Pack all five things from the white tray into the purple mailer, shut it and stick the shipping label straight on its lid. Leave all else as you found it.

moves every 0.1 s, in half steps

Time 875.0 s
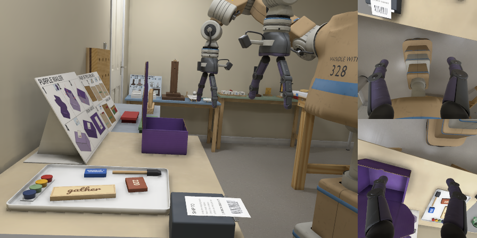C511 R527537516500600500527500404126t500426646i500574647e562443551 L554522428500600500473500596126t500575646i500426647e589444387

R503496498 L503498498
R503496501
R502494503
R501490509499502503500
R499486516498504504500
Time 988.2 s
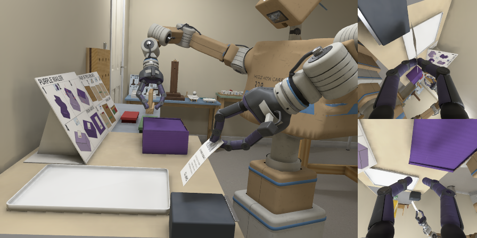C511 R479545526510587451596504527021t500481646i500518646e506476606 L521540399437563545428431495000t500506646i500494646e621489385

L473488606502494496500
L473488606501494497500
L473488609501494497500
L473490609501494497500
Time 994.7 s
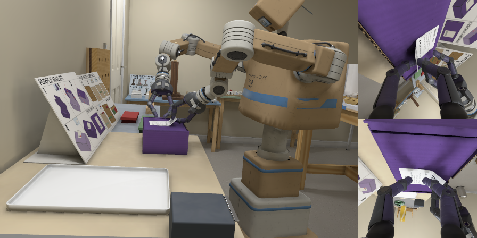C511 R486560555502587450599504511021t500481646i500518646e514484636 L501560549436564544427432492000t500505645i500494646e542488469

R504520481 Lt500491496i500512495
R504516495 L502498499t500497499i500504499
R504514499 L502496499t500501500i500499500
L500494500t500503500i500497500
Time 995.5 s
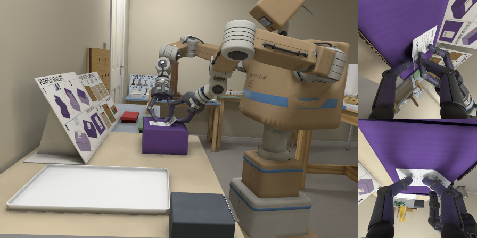C511 R486563552501586449599505511021t500481646i500519646e513486634 L500560549436563544427432492016t500516645i500484646e542487468

Rt500506498i500491498 L499494498t500503501i500491500
L499494498502498492500i500494500
Rt500506498i500492498 L500494500501498484500
Rt500504499i500497499 L503496501502500482500i500499500
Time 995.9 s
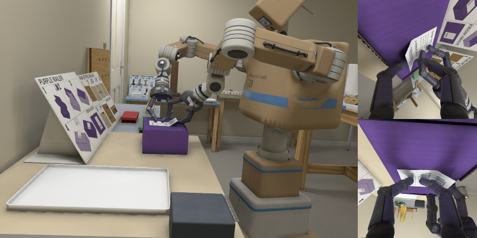C511 R486563552501586449599505511009t500485644i500511644e513487634 L499559549440567544423437491027t500519646i500475646e542486468

R509508503t500495503i500508503 L506498501504502481500i500502500
Rt500492504 L507498500504500481500i500503500
Rt500491504i500510503 L509498499502500482500i500503500
Rt500490504i500510503 L512498499i500503500
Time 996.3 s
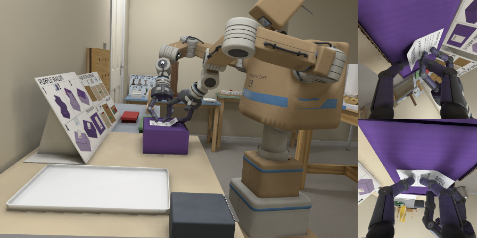C511 R486563552501586449599505511011t500486644i500513644e513486634 L500560549450574545415448490024t500519646i500479647e543486467

Rt500490504i500510503 L514498500499500496500
Rt500489504i500510504 L518496502i500501500
Rt500488504i500511504 L523494501
Rt500488503 L529494504
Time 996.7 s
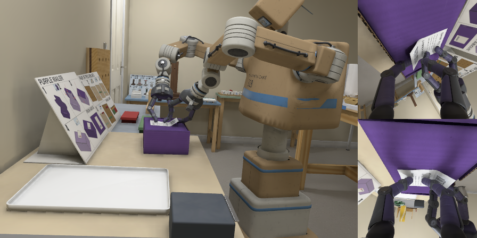C511 R486563552501586449599505511020t500481646i500518646e513486634 L502560549451575545414450490020t500519646i500483647e543485467

Ri500508502 L534494503
Ri500506502 L537494504
L534496503i500496499e502488503
Rt500497501i500500501 L523496501i500498500e501494502
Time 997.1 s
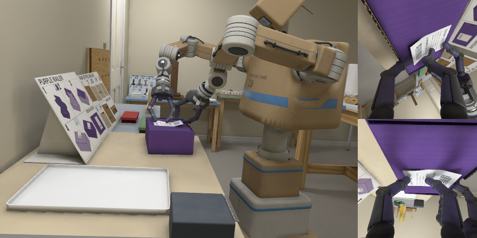C511 R487563552502586449599504511031t500477647i500524647e513486634 L509560550451575545414450490021t500519646i500481647e543484468

Rt500498501i500499502 L507498500e501500497
Rt500499501 Le501500497
Rt500500501i500497501
Ri500496501
